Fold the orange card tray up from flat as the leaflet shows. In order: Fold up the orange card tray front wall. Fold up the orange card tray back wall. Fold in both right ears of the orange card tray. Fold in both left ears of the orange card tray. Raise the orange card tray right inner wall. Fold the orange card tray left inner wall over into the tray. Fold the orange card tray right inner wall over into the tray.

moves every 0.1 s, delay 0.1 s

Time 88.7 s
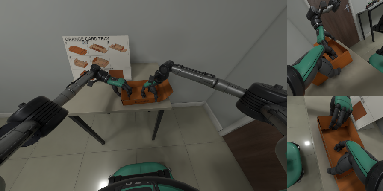C550 R512616345512594469424529558074t515502625i524592625m506591625r490540566l479539560e591557296 L474616349536591478408539507034t515480624i523432624m506431623r490457565l479461557e427566285

Lt500502500i501491502
Li500497501r500503500
Rt499501500 Ll500500501
L498503501502497500500r500503501
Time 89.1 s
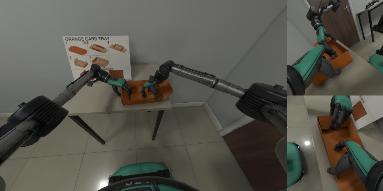C549 R512616345512594469424529558074t515502625i524592625m506591625r490540566l479539560e591557296 L474616349537590478408539506044t515483624i524424625m506425625r490458566l479461559e427566285

Rm498511501 L497502500507494501500t500498500
L496500500510492501500
Rm498512501 L497500499511491500500t499497500
L498500499509489500500t500499500i500501500r500501499
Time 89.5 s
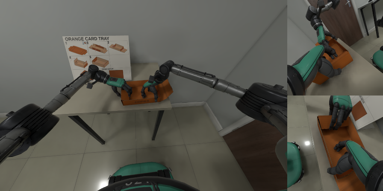C550 R512616345512594469424529558074t515502625i524592625m506591625r490540566l479539560e591557296 L474616349536593489407537504043t515483624i523424626m506425625r490461567l479461560e418570279

Rm498512502 L498500500506487500500
L499501500503486499500i500502500e479506480
L499501501501487499500r500499500
L499501501500491500500
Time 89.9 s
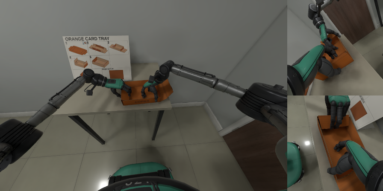C550 R512616345512594469424529558074t515502625i524592625m506591625r490540566l479539560e591557296 L473615349536593506407536491042t515481624i524424626m506424625r490462566l479461560e408574269

Rt500501499m498513502 Li500502499
Lr500499500
hold
Lm501500501
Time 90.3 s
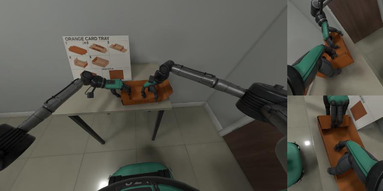C550 R512616345512594469424529558073t515503624i524592625m506591625r490540566l479539560e591557296 L473615349536593509408536484042t515481624i524425625m506424625r490460566l479461560e405574267

hold
Rt499500501 L501502502i500501500m501501500
L501503502m500501500
Li500501501
hold
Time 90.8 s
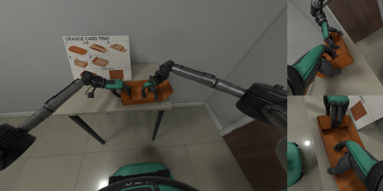C550 R512616345512594469424529558074t515502624i524592625m506591625r490540566l479539560e591557296 L473615349536593509408537484041t515481624i524425625m507425625r490460566l479461560e406575267

Rm497514501
hold
Rm497514502 L499502501
L497502501499501499500i501500500
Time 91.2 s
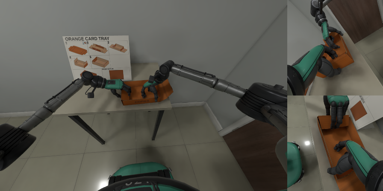C550 R512616345512594469424529558074t515502625i524592625m506591625r490540566l479539560e591557296 L473615349536593509408537484041t515481624i524426626m507425626r490460566l479461560e406575267

Rt501500500 L496503500498501499500
L498505501497501500500i500500499
Rm498514501 L499507501
L501510501498500502500m500501499
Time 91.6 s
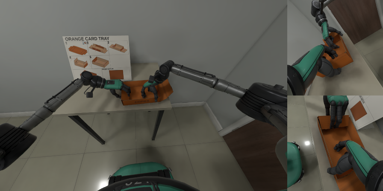C549 R512616345512594469424529558074t515502625i524592625m506591626r490540566l479539560e591557296 L472615349537593506409537484042t515482624i524424625m507424626r490460565l479461560e406575267

Rm498514501 L502512502498500504500
L502514502498500505500
L502515501497500504500r500500503
L501515501m499500500
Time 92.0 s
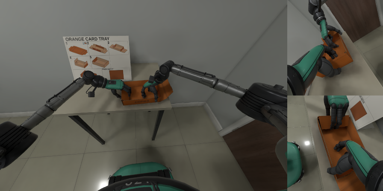C549 R512616345512594469424529558074t516502625i524592625m506592625r490540566l479539560e591557296 L473616350532595506407532484042t515482624i524425625m507425625r490459562l479461560e406574269

hold
Lr499500505
hold
Rm499513501 Lm501500500r500500506
Lr500501507
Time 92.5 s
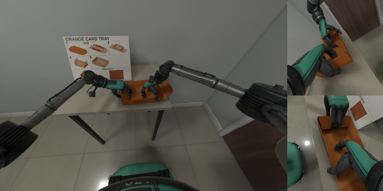C549 R512616345512594469424529558074t516502625i524592625m506592625r490540566l479539560e591557296 L473617350531595506406531484042t515482624i524425625m506425625r489458561l478461560e407574269

R503513499495500497500 Lr500501508
R503513500494499497500 L500514500497500501500r500501509
R502513501493498497500t499500500m499512501 Lr500501509
Rt499500500 L501514501496501502500r500501509
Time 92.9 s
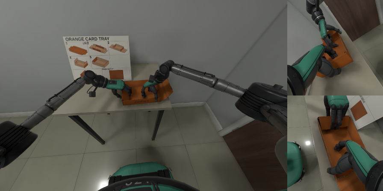C549 R512616345512594467423530557074t516502625i524592625m506592625r490540566l479539560e591557297 L473616350530595507406531484042t515481624i524425625m507424625r490459562l478461560e406574269

Rm499512501 L501515501496501503500t500498500i500502500m500503500r500502506
L502515501496500504500t500495499m500502500r500501503
L502515501496500504500t500492499i499503500m500503500r500500501l500500498
L501515501496500504500t500493499i499503500m500503499
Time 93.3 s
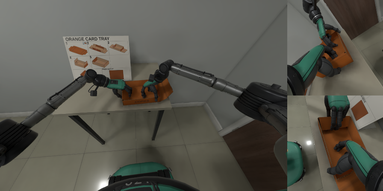C549 R512616345513593467423531556074t516502625i524592625m506592625r490540566l479539560e590557297 L473617350525597506405526484037t515479624i524426625m507426625r490459561l478461559e407573270

L501514500496500503500r500500502l501500498
Rt499501500m499512502 Lt500494499i500503500m500503500
Lt500492499i500503500l501500499
Rt498501500 L500512500497500500500t501491499i500503500m499503500r500501503l500499499
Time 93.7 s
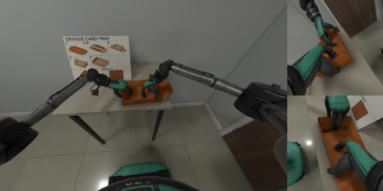C549 R512616345513593466423531556074t516502625i524592625m506591625r490540566l479539560e590557297 L474617350522598505404522484032t515477624i523429625m507429624r490458559l479461557e407572271

Lt501489498i500504499m499504499r500501502l500499498
Rm499513502 Lt501488498i500504499m500504499
Lt501486497i500505499m500505499r500500501l500500498
Lr500500499l501499498
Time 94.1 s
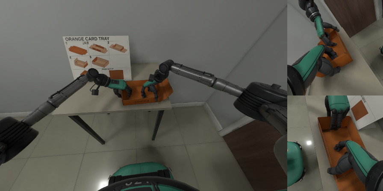C549 R512616345513593466423531556074t515502624i524592625m506591625r490540566l479539560e590557297 L473617349521598505404521484029t515476624i523432624m506432624r490458558l478460555e407572271

Lt501485497l501499498
Rt499501499 L499509504501499501500t501483496i499503499m500503499r500501500
L497506509507498504500t502482495i499504499m500504498r500502502
Rm500514501 L496503509510497504500t501482495
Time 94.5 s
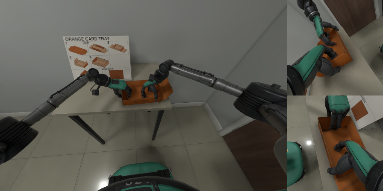C549 R512616345513593467423530556073t515503624i524592625m506591625r490540566l479539560e590557297 L473618350518598507403519484025t517474624i523434624m506434624r490456557l479459553e407572271

R503513498 L497502506511497502500t498482495i500506499m500506498
L497501504511497501500t496483495i500508498m500507498
L497501501511497501500t496483495i499509498m500508498
Rt500500501 L497501502508498500500t496483494i499510497m499509497
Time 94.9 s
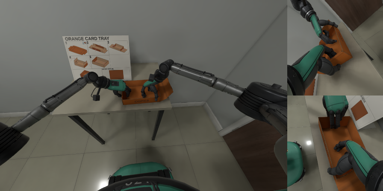C550 R512616345513593467423531556073t515503624i524592625m506592625r490540566l479539560e590557296 L471618351512596523403517483018t518468623i524435624m507435624r490458559l479459553e403572266

L496501502t497483494i498511497m499510496
Rt500500501 L495501503501500500500t497483494i499511497m499511496
L495501503t497482494i498512497m500512496r500500499
L493500502t497481493i498513496m500513495
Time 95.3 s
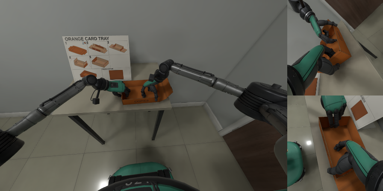C550 R512616345513593467423530556075t515502625i524592625m507593625r490540566l479539560e590557296 L470618351512595528403517483013t517465622i524436624m506436624r490458559l479459553e400573263

Rm499511501 L493500502t498480492i498514495m499514494l500500499
Rm499510502 L494500502t498480492i498516494m499515493
Rm498509502
Rm497508502 Lt498478491i498516494m499516493r500500499
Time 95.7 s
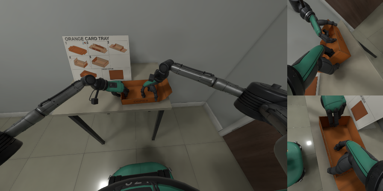C550 R512616345512593467423530556075t515503625i524592625m508595625r490540566l479539560e590557296 L469618351512595528403517483011t517463622i523438625m506437624r490457558l478459553e400572263

R504513497496500496500m497507502 Lt499477490i498517494m499516492
Rm497506502 L498500502t499476489m499517492l500500499
Lt499475488i498517493m499518491r500500499
Rm496505502 L499499502t499473488i497518493
